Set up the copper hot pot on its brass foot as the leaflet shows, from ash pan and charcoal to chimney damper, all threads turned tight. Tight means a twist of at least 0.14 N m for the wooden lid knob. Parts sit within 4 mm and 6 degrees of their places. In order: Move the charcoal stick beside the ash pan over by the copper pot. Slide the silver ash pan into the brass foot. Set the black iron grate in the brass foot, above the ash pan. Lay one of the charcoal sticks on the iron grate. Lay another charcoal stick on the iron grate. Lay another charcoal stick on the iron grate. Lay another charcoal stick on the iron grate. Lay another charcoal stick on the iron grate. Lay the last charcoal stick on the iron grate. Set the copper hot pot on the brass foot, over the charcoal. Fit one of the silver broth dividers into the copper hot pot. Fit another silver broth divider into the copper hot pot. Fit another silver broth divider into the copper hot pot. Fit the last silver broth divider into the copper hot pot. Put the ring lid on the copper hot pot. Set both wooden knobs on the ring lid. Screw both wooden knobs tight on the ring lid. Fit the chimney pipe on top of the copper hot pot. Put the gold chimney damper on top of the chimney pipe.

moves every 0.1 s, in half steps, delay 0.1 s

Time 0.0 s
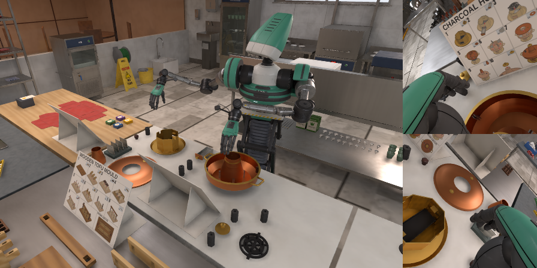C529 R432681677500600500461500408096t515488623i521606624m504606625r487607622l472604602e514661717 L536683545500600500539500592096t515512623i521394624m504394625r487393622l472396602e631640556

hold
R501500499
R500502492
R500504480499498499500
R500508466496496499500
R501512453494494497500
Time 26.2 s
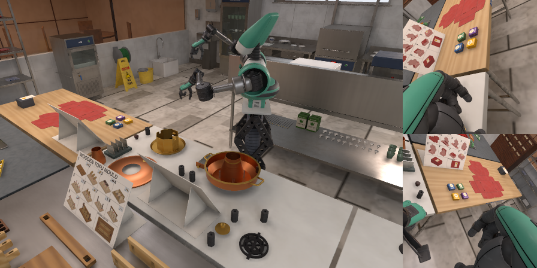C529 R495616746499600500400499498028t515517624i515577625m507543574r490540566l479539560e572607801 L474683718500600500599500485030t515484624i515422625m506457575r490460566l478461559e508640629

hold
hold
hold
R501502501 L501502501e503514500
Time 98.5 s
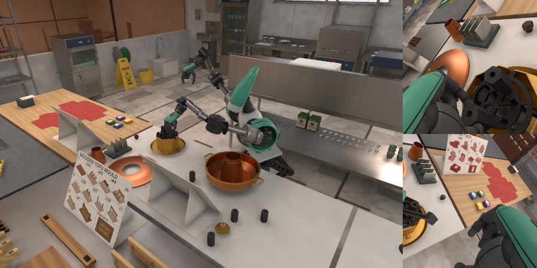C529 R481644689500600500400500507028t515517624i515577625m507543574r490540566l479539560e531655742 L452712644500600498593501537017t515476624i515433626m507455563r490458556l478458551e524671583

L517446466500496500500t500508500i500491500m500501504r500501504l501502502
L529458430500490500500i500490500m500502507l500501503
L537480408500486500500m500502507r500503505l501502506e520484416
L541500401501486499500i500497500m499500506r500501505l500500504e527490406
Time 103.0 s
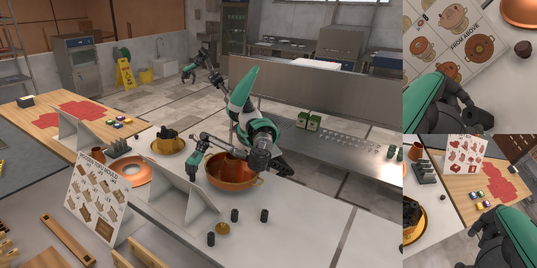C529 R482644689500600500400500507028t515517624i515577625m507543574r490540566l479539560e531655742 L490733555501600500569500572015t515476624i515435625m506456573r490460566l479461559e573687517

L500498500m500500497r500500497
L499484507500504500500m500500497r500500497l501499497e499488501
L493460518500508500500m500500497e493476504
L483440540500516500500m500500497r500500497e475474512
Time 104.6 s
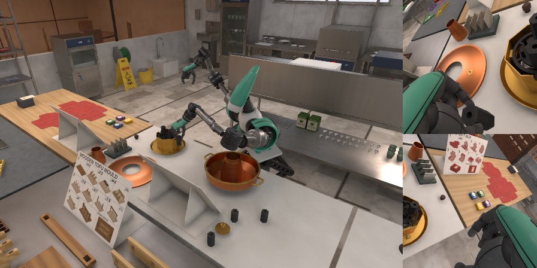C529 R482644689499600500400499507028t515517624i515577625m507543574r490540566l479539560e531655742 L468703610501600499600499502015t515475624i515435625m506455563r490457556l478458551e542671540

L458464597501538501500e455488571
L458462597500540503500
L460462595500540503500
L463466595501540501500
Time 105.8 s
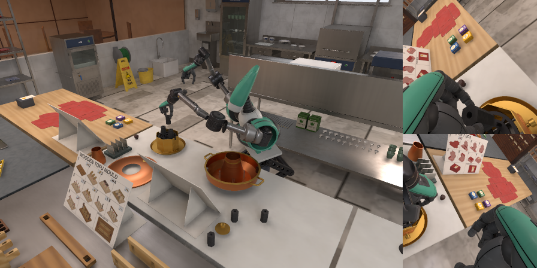C529 R481644689499600500400500507028t515517624i515577625m507543574r490540566l479539560e531655743 L448693660501600499578499437015t515475624i515435625m506455563r490457556l478458550e524670588

hold
hold
L500504500499500501500
L497512500496500501500
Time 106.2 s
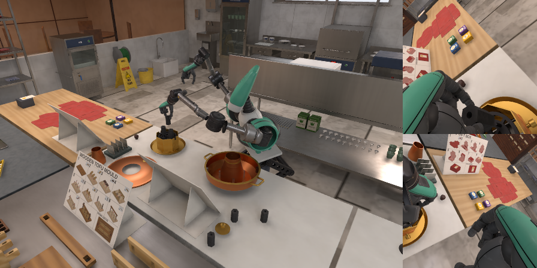C529 R482644689500600500400500507028t515517624i515577625m507543574r490540566l479539560e531655743 L447694659500600499578500437015t515475624i515435625m506455563r490457556l478458550e524670588

L497526500
L500536500
L501540499
L501536499
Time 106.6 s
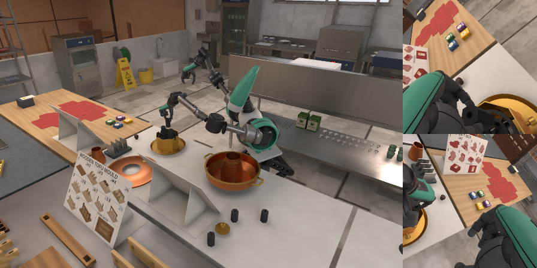C529 R481644689500600500400500507028t515517624i515577625m507543574r490540566l479539560e531655743 L447700659500600498578499437015t515475624i515435625m506455563r490457556l478458550e523672587

L500532500t500486497
L501528501
L501524501
L501526499
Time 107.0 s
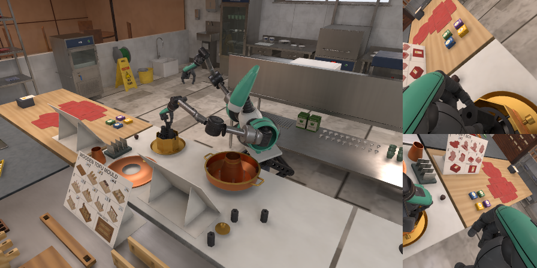C529 R481644689500600500400500507028t515517624i515577625m507543574r490540566l479539560e531655743 L447706659499600498578499437015t515475624i515435625m506455563r490457556l478458550e522675585

L501524499e500502492
L500520500e500502494
L500512500
L500510500
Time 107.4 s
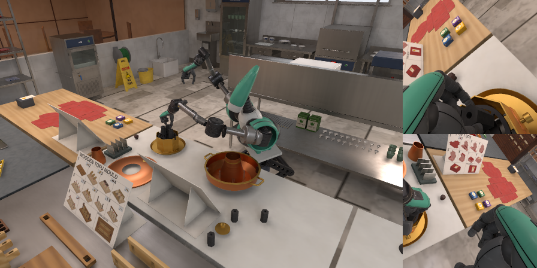C529 R481644689500600500400500507028t515517624i515577625m507543574r490540566l479539560e531655742 L447711659500600498578499437015t515475624i515435625m506455563r490457556l478458550e522676583

hold
hold
hold
hold
Lt501493498i501507498
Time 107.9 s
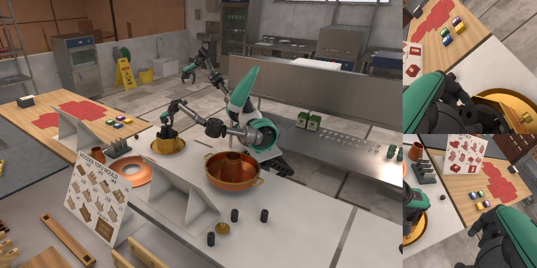C529 R482644689499600500400499507028t515517624i515577625m507543574r490540566l479539560e531655742 L447712659499600498578499437015t514475624i515435625m506455563r490457556l478458550e522677583

L501500501t500499500i500500501
Lt500501500i500499500
L500494500t500502500i500499500
L500472500t500502500i500498499
L500446500t500503500i500497500
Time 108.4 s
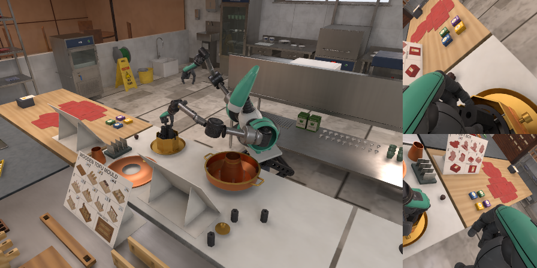C529 R481644689500600500400500507028t515517624i515577625m507543574r490540566l479539560e531655742 L447712659500600498578499437018t514476624i515433626m506455563r490457556l478458550e522677583

L503436500t500508500i500491500m500501504r500501504l500501503
L501442499t501507500i500490500m500501506
L500462500m500500507r500502507l501502506
Lm500500506l500501503
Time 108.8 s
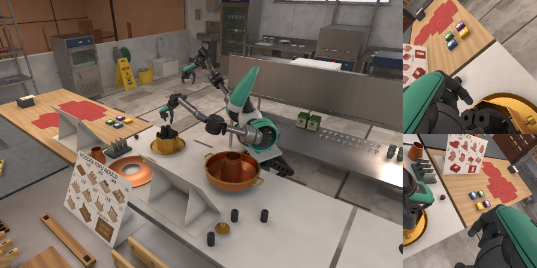C529 R482644689499600500400499507028t515517624i515577625m507543574r490540566l479539560e531655742 L447700659499600498578499437027t514483624i515425626m506456566r490458559l478459553e523673586

Lm500500505r500500503
Lm500501504r500500502l500500502
Lr500500502 B499501501
Lr500501503 B497505510
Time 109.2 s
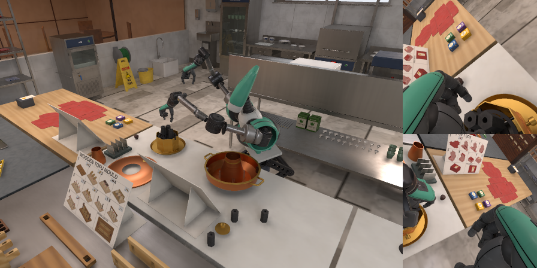C529 R481644689500600500400500507028t515517624i515577625m507543574r490540566l479539560e531655742 L447699659500600498578499437031t515485624i515422625m506456573r490459563l478460556e523672587

Ll500500502 B493513525
B487522541
B482529555
Ll501500501 B479534565
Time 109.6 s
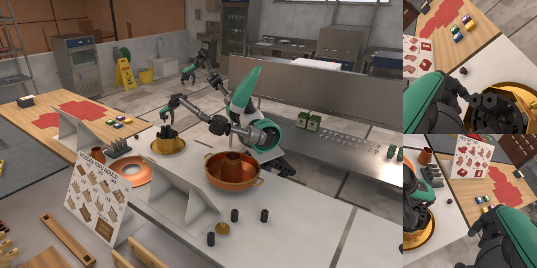C529 R482645678500600499400500501028t515517624i515577625m507543574r490540566l479539560e529655733 L449699646500600497582498442031t515485624i515422625m506457574r490460566l478460559e531672578

B477536570
B477535568
B480531561
B485525548
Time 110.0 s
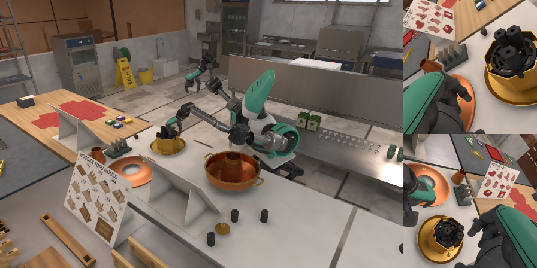C529 R491644640500600500402500482028t515517624i515577625m507543574r490540566l479539560e526655706 L465699604500600498591499459031t515485624i515422625m506457574r490460566l479460560e557672553

B490517533
B495509517
B499508513
B500515524
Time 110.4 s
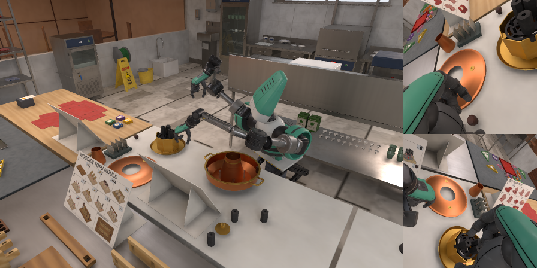C529 R499644622499600500404499472028t515517624i515577625m507543574r490540566l479539560e526655691 L477698583500600498595499468031t515485624i515422625m506457574r490460566l479460560e573672542

B500526541
B500535555
B499541564
B498543569
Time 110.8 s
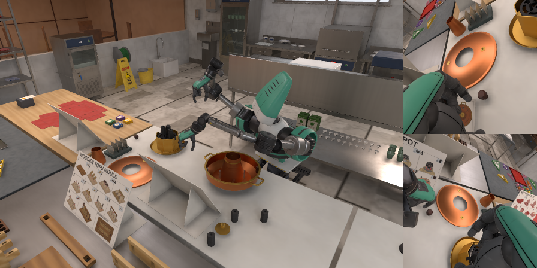C529 R504645602500600499408500462028t515517624i515577625m507543574r490540566l479539560e525655672 L486699560501600497598499478031t515485624i515422625m506457574r490460566l479460560e587672529

B498541567
B499536560
B500529547
L499500504 B500519531
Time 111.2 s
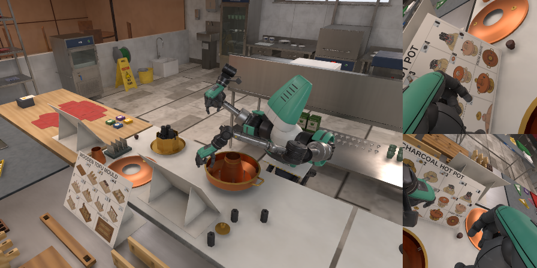C529 R521644565500600500416500445028t515517624i515577625m507543574r490540566l479539560e528655638 L511699521501600498600499497031t515485624i515422625m506457574r490460566l479460560e615672509

B500508514
hold
hold
hold
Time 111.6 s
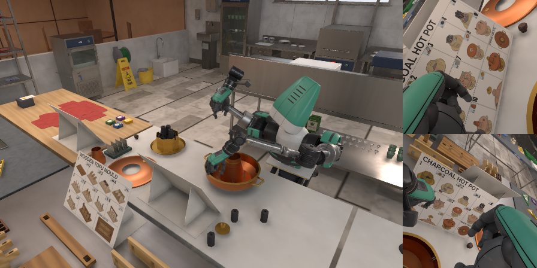C529 R527644555499600500420499441028t515517624i515577625m507543574r490540566l479539560e530655628 L520699510501600498600499503031t515485624i515422625m506457574r490460566l479460560e624672504

hold
hold
hold
hold
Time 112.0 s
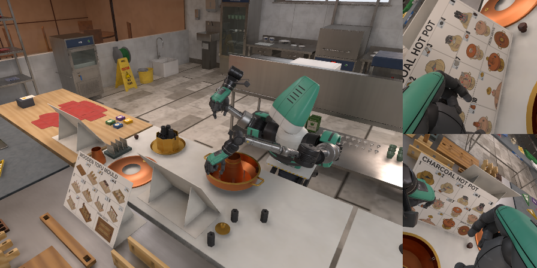C529 R527644555500600500420500441028t515517624i515577625m507543574r490540566l479539560e530655628 L520699510501600498600499503031t515485624i515422625m506457574r490460566l479460560e624672505

L513510484500494500500
L529522462500486500500
L545532440501478501500
L552538433501476501500
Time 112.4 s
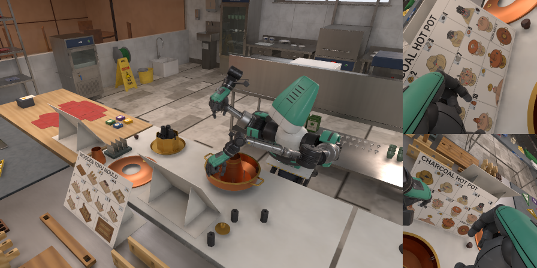C529 R526644555500600500420500441028t515517624i515577625m507543574r490540566l479539560e530655628 L522701507501600498600499507031t515485624i515422625m506457574r490460566l479460560e627673501

L552542430501476501500e558510450
L550544432503476500500e555508458
L549546436501476499500
L548548440500476500500
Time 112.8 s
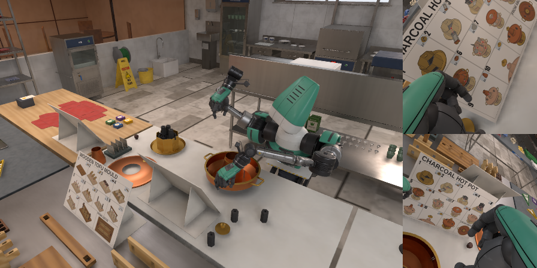C529 R527644555500600500420500441028t515517624i515577625m507543574r490540566l479539560e530655628 L532709493500600499597500524031t515485624i515422625m506457574r490460566l479460560e639675491

L543552444500480500500
L538554450500482500500
L524552467500488500500
L511546486
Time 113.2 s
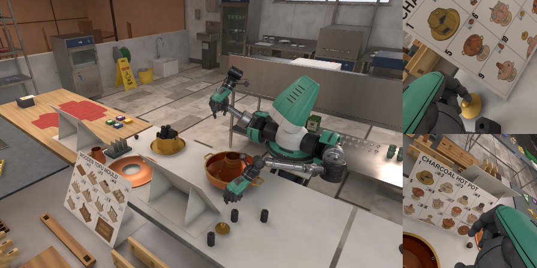C529 R527644555500600500420500441028t515517624i515577625m507543574r490540566l479539560e530655628 L541720481500600499592500539031t515485624i515422625m506457574r490460566l479460560e648679485

L504526496
L503510500
hold
hold
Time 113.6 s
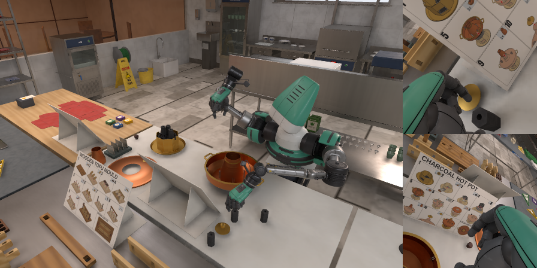C529 R527644555500600500420500441028t515517624i515577625m507543574r490540566l479539560e530655628 L543726479500600500591500541031t515485624i515422625m506457574r490460566l479460560e650682483

L499514501e500500500
L499528501e497502500
L499534501503498500500
L499528501
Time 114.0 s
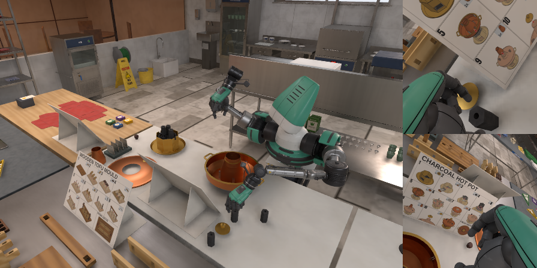C529 R527644555500600500420500441028t515517624i515577625m507543574r490540566l479539560e530655628 L543730479500600500591500541031t515485624i515422625m506457574r490460566l479460560e650683483

L501518501
L501506501
hold
hold
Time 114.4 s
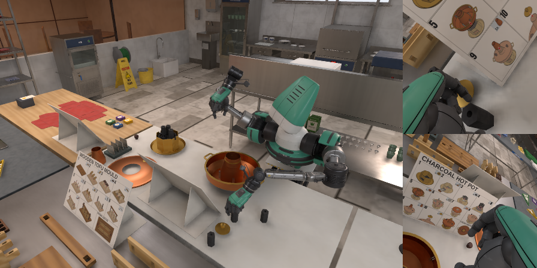C529 R527644555500600500420500441028t515517624i515577625m507543574r490540566l479539560e530655628 L543733480500600501591500542031t515485624i515422625m506457574r490460566l479460560e650684483

Lt500495500i500505500
hold
Li500505500
Lt500496500i500505500
Lt500496500i500505500
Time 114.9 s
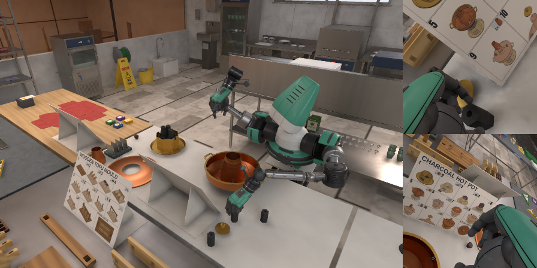C529 R527644555500600500420500441028t515517624i515577625m507543574r490540566l479539560e530655628 L542733480500600501591500542024t515480624i515426625m506457574r490460566l479460560e650684483

Li500505500
Lt500496500i500505500
Lt500496500i500505500
Lt500496500i500505500
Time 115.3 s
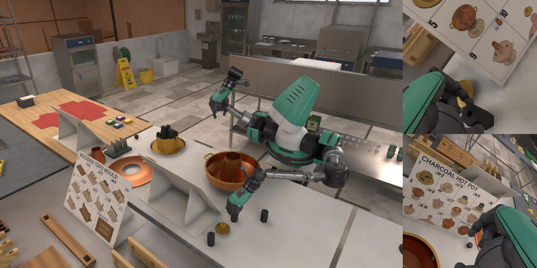C529 R527644555500600500420500441028t515517624i515577625m507543574r490540566l479539560e530655628 L542733480500600501591500542018t515477624i515431625m506457574r490460566l479460560e650684483

Lt500499500i500501500
Lt500494499i500506498m500500499r500500499l500500499
Lt501489497i502512496m500500497r500500497l500500497
Lt501486496i502514495
Li502513496m500500497r500500497
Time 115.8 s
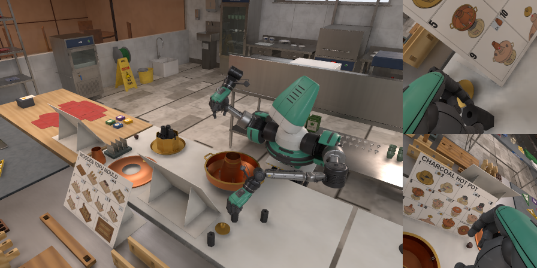C529 R527644555500600500420500441028t515517624i515577625m507543574r490540566l479539560e530655628 L542733480500600501591500542014t515475624i516434625m506457572r490460565l479460558e650684483

Lt501485497i501513497m500500497r500500497l501499498
R501498501 Lm500500497l501499498
R493502499 L499482504500498500500m500500497r500500497l501499498
R480512497500498500500 L499456510500494500500i502514496m500500497r500500497l500500498
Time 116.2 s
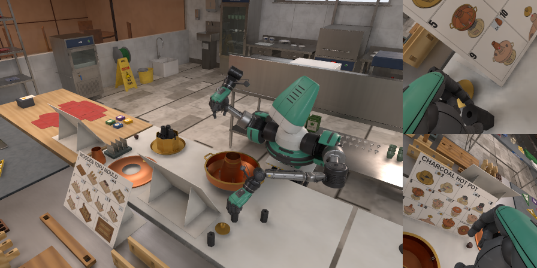C529 R527644555500600500420500441028t515517624i515577625m507543574r490540566l479539560e530655628 L542733480500600501591500542014t515474624i515434625m506457569r490460562l479460555e650684483

R462524496 L499428524500486500500
R448534496500496500500 L498410542500478500500m500500497r500499497l500500498
R441536495500494500500 L498404557500470500500e476438527
R438538495e489526517 L499404564499464499500e473432536
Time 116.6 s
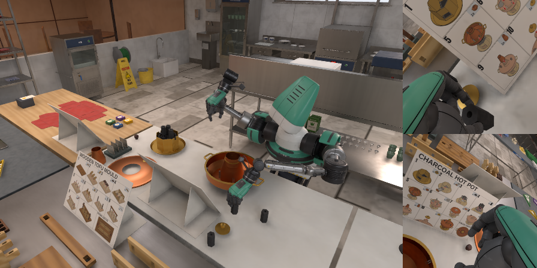C529 R520649554500600500421500439028t515517624i515577625m507543574r490540566l479539560e528659630 L542721484500600501587500550014t515474625i515434625m506457566r490460559l479459553e648678485

R436540494500496500500 L499408566499462499500m500499498r499499499l500499498e465434544
R436538494500496500500 L498408568500462500500
R436540494500494500500 L498412568500460500500
R441538492 L498414568500460500500m500499499r500499499
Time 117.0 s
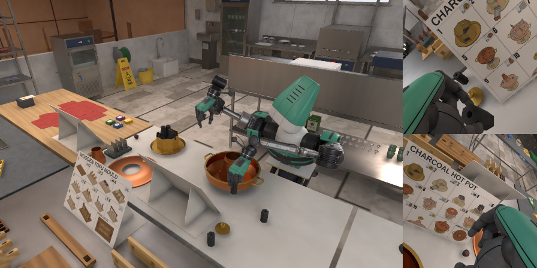C529 R505658553500600500423501436028t515517624i515577625m507543574r490540566l479539560e525665632 L542700499500600500568500573014t515474625i515434625m506456563r490458557l478458551e640662496

R449532495499496501500 L499424561500466500500
R463522498 L499438550500474500500
R477512497 L500460531499482499500
hold
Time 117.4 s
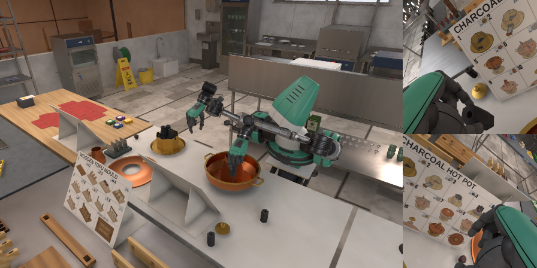C529 R496664552500600500425500434028t515517624i515577625m507543574r490540566l479539560e524668633 L542687510499600500551500586014t515474625i515434625m506455562r490458556l478458551e635657504

L501496501
hold
hold
hold
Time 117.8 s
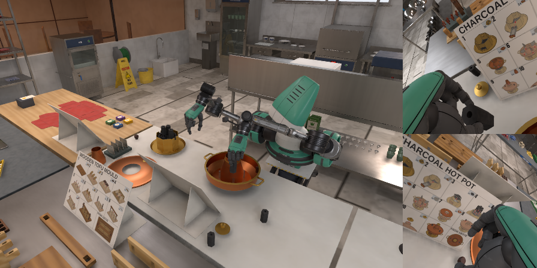C529 R495664551500600500425500434028t515517624i515577625m507543574r490540566l479539560e524668633 L542685511500600500548500588014t515474625i515434625m506455562r490458556l478458551e633655506

hold
Lt500486496r500499499 B500493491
B500481476
B499468458
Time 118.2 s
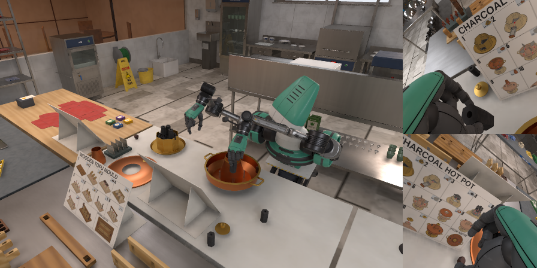C529 R494664552500600500424500435028t515517624i515577625m507543574r490540566l479539560e523668635 L541684512500600500549500587014t515474624i515434625m506455562r490458556l478458551e632656507

B498457444
B497450435
B497447431
B496449433
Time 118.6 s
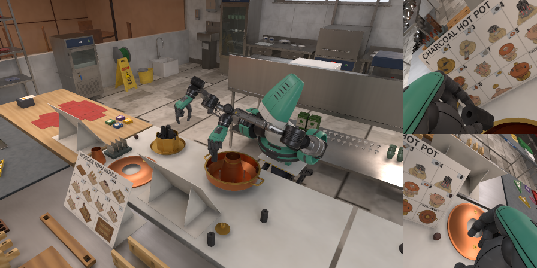C529 R476665587500600500415500447028t515517624i515577625m507543574r490540566l479539560e517668663 L516685540500600500561500579014t514474624i515434625m506455562r490457556l478458551e606656521

B497455440
B498464452
B500476468
B501488485
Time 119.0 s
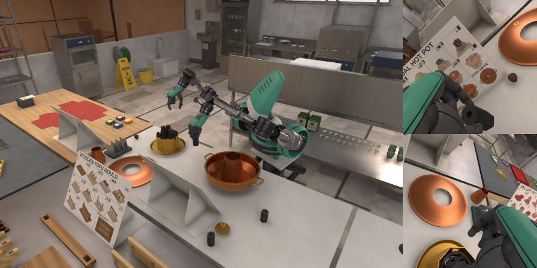C529 R462665630500600499408500462028t515517624i515577625m507543574r490540566l479539560e516668698 L494685578500600499574500567014t514474624i515434625m506455562r490457556l478458551e579655543

B504491487
B509482474
B514470457
B518460443
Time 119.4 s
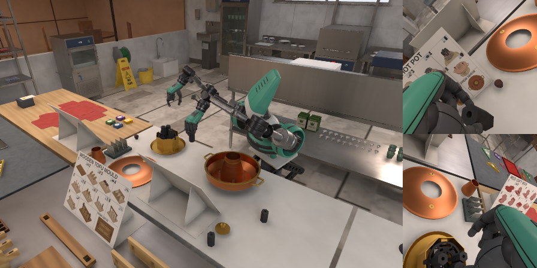C529 R460663640499600501406499467028t515517624i515577625m507543574r490540566l479539560e516668708 L489684586499600500577500563014t514474624i515434625m506455562r490457556l478458551e570655549

L490502516499500499500 B521453434
B522451431
B521454435
B518461443
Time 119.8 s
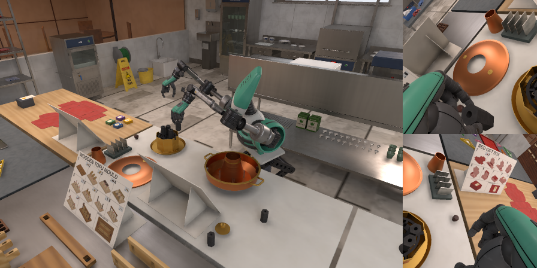C529 R446665684500600500401500485028t515517624i515577625m507543574r490540566l479539560e515668737 L465685625500600500588500548014t514474624i515434625m506455562r490457556l478458551e540656572

B515469455
L504498496 B509481471
hold
hold
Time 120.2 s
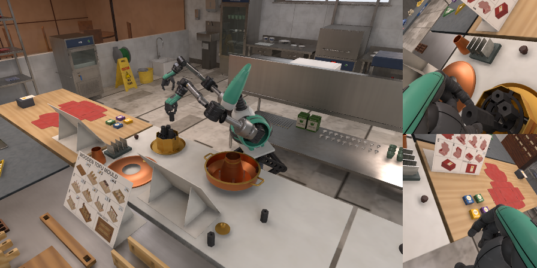C529 R443665716500600499400500498028t515517624i515577625m507543574r490540566l479539560e518668759 L454685655500600499593500536014t514474624i515434625m506455562r490457556l478458551e521655591

hold
hold
hold
hold
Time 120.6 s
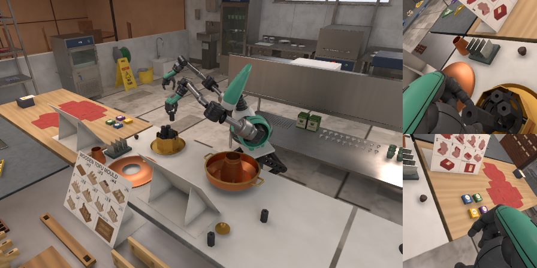C529 R444664714500600500400500498028t515517624i515577625m507543574r490540566l479539560e519668759 L455684654500600500593500536014t514474624i515434625m506455562r490457556l478458551e521655592

hold
hold
L501518493
L501540490
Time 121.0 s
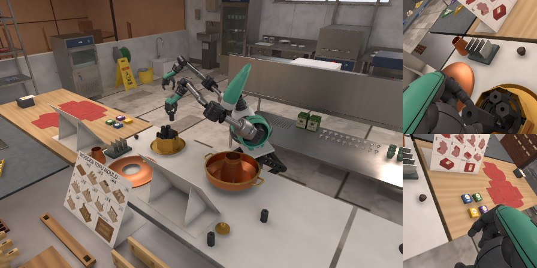C529 R444664715500600500400500498028t515517624i515577625m507543574r490540566l479539560e518668759 L454684654500600500593500536014t514474624i515434625m506455562r490457556l478458551e521656592

L500548489
L500540492
L501522496501500499500
L501508499
